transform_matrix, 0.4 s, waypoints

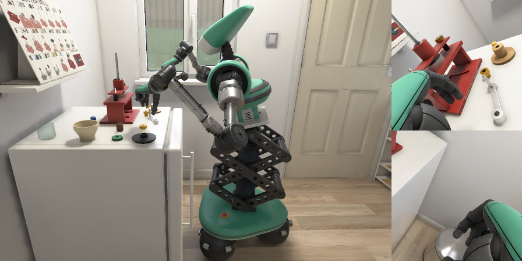R 459 -104 961, -2 15 -99, 98 20 1, 17, tips 15 24 124, 15 70 125, 7 43 74, -10 41 66, -21 39 60. L 407 382 934, 20 -25 -95, -72 62 -31, 52, tips 15 -14 124, 24 -80 126, 6 -82 125, -10 -40 66, -22 -39 59. Base. Camera 56 1368 1219, 15 -93 -35, -99 -16 2
right matrix: -0.199 0.980 -0.023 0.459 0.968 0.200 0.149 -0.104 0.150 0.008 -0.989 0.961; gripper: 0.017; thumb: 0.015 0.024 0.124; index: 0.015 0.070 0.125; middle: 0.007 0.043 0.074; ring: -0.010 0.041 0.066; little: -0.021 0.039 0.060
left matrix: -0.662 -0.722 0.201 0.407 -0.747 0.616 -0.248 0.382 0.055 -0.314 -0.948 0.934; gripper: 0.052; thumb: 0.015 -0.014 0.124; index: 0.024 -0.080 0.126; middle: 0.006 -0.082 0.125; ring: -0.010 -0.040 0.066; little: -0.022 -0.039 0.059
base: 0.000 0.000 0.000

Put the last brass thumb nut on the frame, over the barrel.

right matrix: -0.199 0.980 -0.023 0.459 0.968 0.201 0.149 -0.104 0.150 0.007 -0.989 0.961; thumb: 0.015 0.025 0.124
left matrix: -0.589 -0.808 0.027 0.425 -0.808 0.588 -0.028 0.406 0.007 -0.038 -0.999 0.900; gripper: 0.043; thumb: 0.015 -0.017 0.124; index: 0.024 -0.076 0.126; middle: 0.006 -0.078 0.125; little: -0.021 -0.039 0.059
